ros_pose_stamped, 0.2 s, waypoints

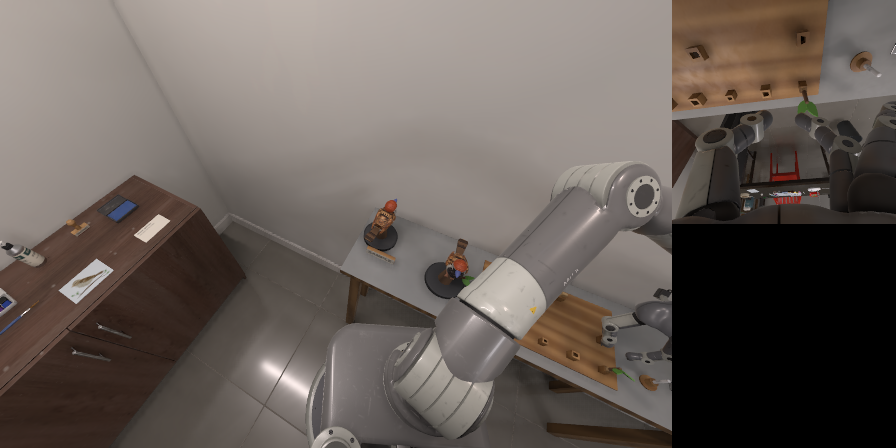R 186 -572 984, -26 12 -96, -56 -83 5, 30, tips 0 -28 176, 30 123 158, 0 25 178, -30 123 159. Base. Camera 12 160 1719, 57 4 -82, 7 -100 0
pose: {position: {x: 0.1864, y: -0.5725, z: 0.9842}, orientation: {x: -0.945, y: 0.293, z: 0.145, w: 0.019}}
gripper: {position: 0.0298}
thumb: {thumb_x: 0.0000, thumb_y: -0.0277, thumb_z: 0.1762}
index: {index_x: 0.0303, index_y: 0.1233, index_z: 0.1583}
middle: {middle_x: 0.0000, middle_y: 0.0254, middle_z: 0.1782}
ring: {ring_x: -0.0303, ring_y: 0.1229, ring_z: 0.1586}
base: {forward: 0.0000, left: 0.0000, turn_left: 0.000}

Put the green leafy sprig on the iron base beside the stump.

pose: {position: {x: 0.1693, y: -0.6002, z: 0.9729}, orientation: {x: -0.948, y: 0.286, z: 0.136, w: 0.008}}
gripper: {position: 0.0300}
thumb: {thumb_x: 0.0000, thumb_y: -0.0276, thumb_z: 0.1763}
index: {index_x: 0.0303, index_y: 0.1254, index_z: 0.1568}
middle: {middle_x: 0.0000, middle_y: 0.0258, middle_z: 0.1783}
ring: {ring_x: -0.0303, ring_y: 0.1254, ring_z: 0.1562}
